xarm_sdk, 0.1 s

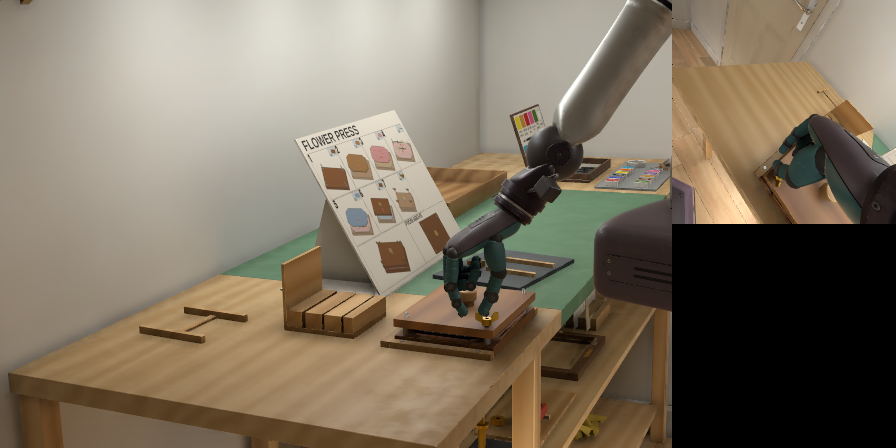R 407 42 73, -6 7 -100, 69 72 1, 4, tips 17 34 123, 16 62 125, 7 43 74, -10 41 66, -21 39 60. Base. Camera -477 1111 505, 72 -66 -22, -68 -73 -4
arm.set_servo_cartesian([406.7, 42.1, 73.4, 179.6, -5.1, 136.2])
arm.set_gripper_position(33)
arm.move_thumb(16.6, 34.0, 123.5)
arm.move_index(15.7, 61.9, 125.0)
arm.move_middle(6.6, 43.4, 74.1)
arm.move_ring(-10.0, 40.5, 65.8)
arm.move_little(-21.3, 39.3, 59.5)
base.move(0.0, 0.0, 0.0)

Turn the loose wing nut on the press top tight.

arm.set_servo_cartesian([393.4, 23.8, 80.6, 179.9, 9.7, 163.1])
arm.set_gripper_position(48)
arm.move_thumb(15.2, 31.9, 124.0)
arm.move_index(15.4, 61.5, 124.8)
arm.move_middle(6.6, 43.6, 73.6)
arm.move_ring(-10.1, 40.5, 65.9)
arm.move_little(-21.1, 39.0, 59.3)
